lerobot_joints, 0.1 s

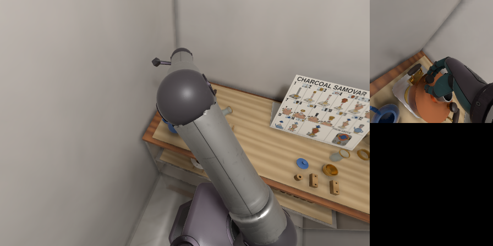R joints -64 50 -36 78 22 26 12, 568 407 252, -1 -1 -100, 96 29 -2, 29, tips 15 24 124, 25 69 126, 6 69 125, -10 41 58, -22 41 53. Torso joints 749. Base. Camera 5 180 858, 48 18 -86, 35 -94 0
{"j1.pos": -63.6, "j2.pos": 50.5, "j3.pos": -36.3, "j4.pos": 77.6, "j5.pos": 22.5, "j6.pos": 26.3, "j7.pos": 12.4, "grip.pos": 31, "thumb_x.pos": 14.8, "thumb_y.pos": 24.5, "thumb_z.pos": 124.0, "index_x.pos": 24.6, "index_y.pos": 69.0, "index_z.pos": 125.7, "middle_x.pos": 6.4, "middle_y.pos": 68.8, "middle_z.pos": 124.9, "ring_x.pos": -9.9, "ring_y.pos": 40.7, "ring_z.pos": 58.2, "little_x.pos": -21.9, "little_y.pos": 40.7, "little_z.pos": 52.6, "t1.pos": 748.6, "forward.pos": 0.0, "left.pos": 0.0, "turn_left.pos": 0.0}

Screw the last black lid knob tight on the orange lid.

{"j1.pos": -41.5, "j2.pos": 44.7, "j3.pos": -8.2, "j4.pos": 78.1, "j5.pos": 24.7, "j6.pos": 22.5, "j7.pos": -25.8, "grip.pos": 31, "thumb_x.pos": 14.9, "thumb_y.pos": 25.1, "thumb_z.pos": 124.3, "index_x.pos": 23.6, "index_y.pos": 69.6, "index_z.pos": 125.7, "middle_x.pos": 6.8, "middle_y.pos": 68.5, "middle_z.pos": 125.3, "ring_x.pos": -9.9, "ring_y.pos": 39.8, "ring_z.pos": 63.7, "little_x.pos": -21.1, "little_y.pos": 39.7, "little_z.pos": 57.3, "t1.pos": 748.0, "forward.pos": 0.0, "left.pos": -0.2, "turn_left.pos": 0.0}
